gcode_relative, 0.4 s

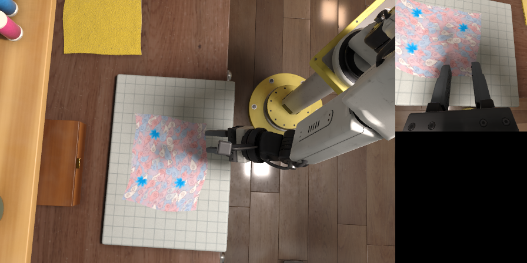R 460 -92 127, 50 -62 -61, -60 -75 27, 26. Camera 533 -66 896, -8 -8 -99, -74 67 1

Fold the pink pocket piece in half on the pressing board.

G91 G1 X8.6 Y1.1 Z-11.5 A10.5 B-12.4 C-2.5 S25.8
